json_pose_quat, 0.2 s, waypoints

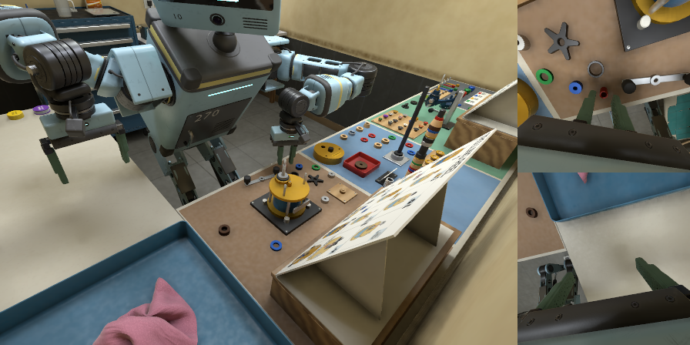R 295 -439 211, 0 0 -100, 0 -100 0, 110. L 360 94 40, 0 1 -100, -50 -86 0, 29. Base. Camera 862 -513 577, -57 55 -61, 66 75 6
{"right": {"position": [0.295, -0.439, 0.211], "rotation": [0.000, -1.000, 0.000, 0.000], "gripper": 0.110}, "left": {"position": [0.360, 0.094, 0.040], "rotation": [0.003, -0.966, 0.260, 0.001], "gripper": 0.029}, "base": [0.000, 0.000, 0.000]}

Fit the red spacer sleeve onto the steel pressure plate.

{"left": {"position": [0.360, 0.094, 0.021], "rotation": [0.003, -0.966, 0.257, 0.001]}, "base": [-0.001, 0.000, 0.000]}
